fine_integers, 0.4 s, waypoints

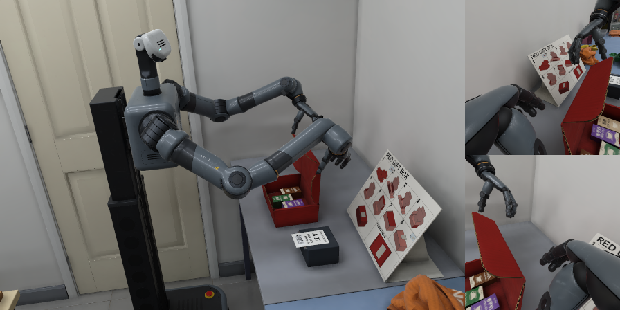R 657 -136 1039, -31 34 -89, 75 66 -1, 86, tips 17 -5 124, 28 98 125, 6 98 125, -17 98 121. L 646 175 1043, -28 -36 -89, -80 60 1, 86, tips 17 5 123, 28 -98 125, 6 -98 124, -17 -99 121. Base. Camera 257 -1491 1770, 4 90 -43, 99 -8 -8
65699,-13568,103875,-11202,-24464,-2546,8617,1670,-457,12397,2825,9792,12505,560,9828,12470,-1721,9843,12117,64607,17493,104265,12139,-24106,2743,8635,1677,454,12337,2831,-9847,12475,560,-9814,12429,-1723,-9858,12083,0,0,0

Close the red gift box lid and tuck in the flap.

68214,-12343,104536,-6475,-26670,-2547,8597,1688,-392,12405,2828,9735,12505,560,9847,12469,-1734,9831,12114,67126,16107,104722,7448,-26433,2850,8731,1680,553,12338,2819,-9762,12473,560,-9733,12426,-1698,-9879,12080,0,-1,-3
